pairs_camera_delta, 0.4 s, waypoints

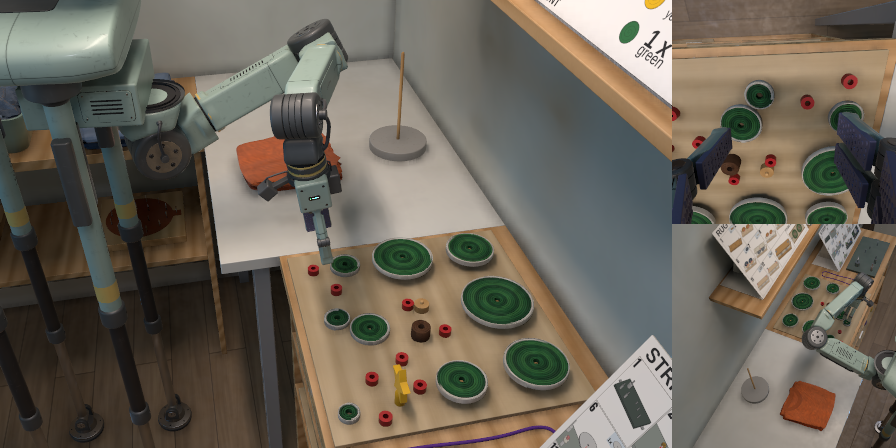R -24 26 1223, 14 77 63, -17 -60 78, 83. Base. Camera 1728, 0 -80 -60

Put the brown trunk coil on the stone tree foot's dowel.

position x=+139 y=+92 z=-2 rotation rx=+3.1 ry=+4.9 rz=-17.8 grip=-36 | base forward=+0 left=+0 turn_left=+0.0
